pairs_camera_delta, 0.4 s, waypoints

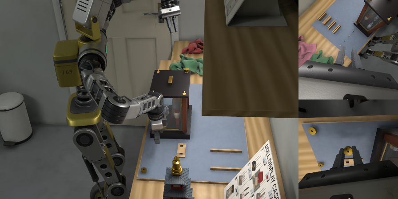R 35 176 1748, 6 84 54, -7 -53 84, 23. L 131 -372 2110, 24 97 7, -92 26 -29, 20. Base. Camera 1186, -6 -84 -54

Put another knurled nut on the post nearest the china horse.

R: position x=+32 y=-117 z=-38 rotation rx=-1.8 ry=-22.0 rz=-12.8 grip=-23 | L: position x=+0 y=+0 z=+0
